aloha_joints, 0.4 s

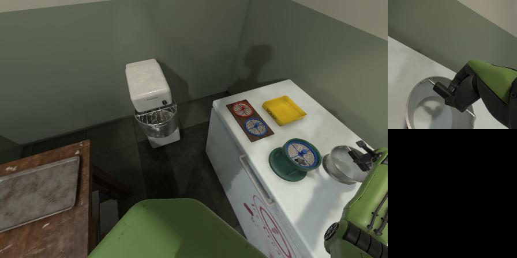R joints 40 18 60 -54 29, 717 -370 163, 23 1 -97, 83 -53 19, 11, tips 15 30 125, 20 58 126, 4 55 125, -13 51 122. Torso joints 856. Base. Camera 108 42 735, 45 34 -83, 60 -80 0
[0.693, 0.319, 1.053, -0.950, 0.499, 0.12, 0.015, 0.030, 0.125, 0.020, 0.058, 0.126, 0.004, 0.055, 0.125, -0.013, 0.051, 0.122, 0.856, 0.000, 0.000, 0.000]

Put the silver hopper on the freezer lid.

[0.690, 0.311, 0.908, -0.794, 0.489, 0.00, 0.016, 0.052, 0.118, 0.020, 0.045, 0.121, 0.004, 0.052, 0.124, -0.012, 0.048, 0.120, 0.857, 0.000, 0.000, 0.000]
